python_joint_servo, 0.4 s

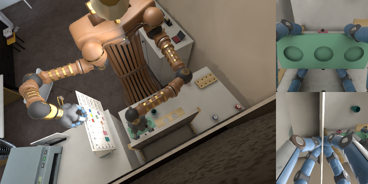R joints 96 104 -60 111 127 -105 -14, 440 -496 1351, 1 21 -98, 75 65 15, 3, tips 0 -11 178, 12 0 178, 0 12 179, -11 -1 178. L joints -2 89 -82 84 84 -97 38, 617 -229 1099, 7 0 -100, -66 75 -5, 121, tips 0 72 179, 70 3 179, -3 -68 179, -68 -4 178. Torso joints 354. Base. Camera 854 -187 2141, -43 7 -90, 48 86 -17
right.servo_j([1.677, 1.822, -1.044, 1.939, 2.219, -1.839, -0.248])
right.gripper.move(0.003)
right.move_thumb(0.000, -0.011, 0.178)
right.move_index(0.012, 0.000, 0.178)
right.move_middle(0.000, 0.012, 0.179)
right.move_ring(-0.011, -0.001, 0.178)
left.servo_j([-0.039, 1.551, -1.429, 1.474, 1.463, -1.697, 0.656])
left.gripper.move(0.121)
left.move_thumb(0.000, 0.072, 0.179)
left.move_index(0.070, 0.003, 0.179)
left.move_middle(-0.003, -0.068, 0.179)
left.move_ring(-0.068, -0.004, 0.178)
torso.move(0.354)
base.move(0.000, 0.000, 0.000)

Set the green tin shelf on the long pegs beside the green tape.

right.servo_j([1.677, 1.823, -1.043, 1.938, 2.220, -1.840, -0.248])
right.gripper.move(0.000)
right.move_thumb(0.002, 0.005, 0.169)
right.move_index(-0.008, -0.011, 0.165)
right.move_middle(-0.011, -0.007, 0.167)
right.move_ring(0.011, 0.005, 0.164)
left.servo_j([-0.039, 1.532, -1.438, 1.476, 1.445, -1.685, 0.657])
left.gripper.move(0.105)
left.move_thumb(0.000, 0.061, 0.178)
left.move_index(0.053, -0.010, 0.177)
left.move_middle(0.010, -0.054, 0.176)
left.move_ring(-0.055, 0.010, 0.176)
